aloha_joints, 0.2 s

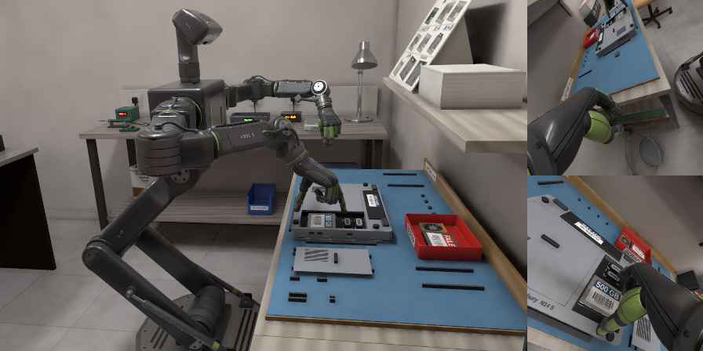R joints 87 80 -89 128 59 -65 55, 429 -310 74, -1 0 -100, 100 -1 -1, 71, tips 15 -12 123, 15 105 124, 6 44 75, -10 40 66, -22 39 59. L joints 87 76 -87 94 120 -68 -58, 442 349 82, 0 0 -100, -35 94 0, 14, tips 15 -32 124, 24 -62 125, 6 -61 125, -10 -40 66, -21 -39 60. Torso joints 323. Base. Camera 436 -1313 485, -14 94 -31, 99 14 -3
[1.516, 1.332, -1.515, 1.647, 2.087, -1.194, -1.006, 0.15, 0.015, -0.032, 0.124, 0.024, -0.062, 0.125, 0.006, -0.061, 0.125, -0.010, -0.040, 0.066, -0.021, -0.039, 0.060, 1.515, 1.400, -1.553, 2.235, 1.027, -1.142, 0.961, 0.74, 0.015, -0.012, 0.123, 0.015, 0.105, 0.124, 0.006, 0.044, 0.075, -0.010, 0.040, 0.066, -0.022, 0.039, 0.059, 0.323, 0.000, 0.000, 0.000]

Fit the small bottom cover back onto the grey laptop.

[1.516, 1.332, -1.515, 1.648, 2.087, -1.194, -1.006, 0.15, 0.015, -0.032, 0.124, 0.024, -0.062, 0.125, 0.006, -0.061, 0.125, -0.010, -0.040, 0.066, -0.021, -0.039, 0.060, 1.512, 1.438, -1.548, 2.195, 1.104, -1.061, 0.788, 0.51, 0.015, 0.003, 0.124, 0.015, 0.087, 0.121, 0.006, 0.044, 0.075, -0.010, 0.040, 0.066, -0.021, 0.039, 0.060, 0.323, 0.000, 0.000, 0.000]
